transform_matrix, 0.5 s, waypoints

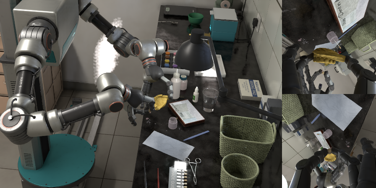R 529 -364 121, 60 42 -68, -75 2 -66, 6, tips 0 -11 145, 23 82 144, 0 12 147, -23 80 144. L 568 -255 98, 36 -69 -63, 85 -4 53, 69, tips 0 46 145, 23 -78 145, 0 -42 147, -23 -78 145. Camera 583 -1553 1000, -6 83 -56, 99 10 4
right matrix: 0.266 -0.755 0.600 0.529 -0.906 0.017 0.423 -0.364 -0.330 -0.656 -0.679 0.121; gripper: 0.006; thumb: 0.000 -0.011 0.145; index: 0.023 0.082 0.144; middle: 0.000 0.012 0.147; ring: -0.023 0.080 0.144
left matrix: 0.391 0.847 0.362 0.568 0.722 -0.039 -0.690 -0.255 -0.571 0.531 -0.627 0.098; gripper: 0.069; thumb: 0.000 0.046 0.145; index: 0.023 -0.078 0.145; middle: 0.000 -0.042 0.147; ring: -0.023 -0.078 0.145

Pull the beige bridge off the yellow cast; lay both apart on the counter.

right matrix: -0.311 -0.743 0.593 0.545 -0.627 0.629 0.459 -0.457 -0.714 -0.229 -0.661 0.100; gripper: 0.000; thumb: 0.000 0.000 0.139; index: 0.023 0.079 0.145; middle: 0.000 -0.008 0.138; ring: -0.023 0.078 0.145
left matrix: -0.077 0.964 0.256 0.565 0.646 0.244 -0.723 -0.249 -0.759 0.110 -0.642 0.062; gripper: 0.055; thumb: 0.000 0.021 0.141; index: 0.023 -0.079 0.145; middle: 0.000 -0.006 0.138; ring: -0.023 -0.079 0.145
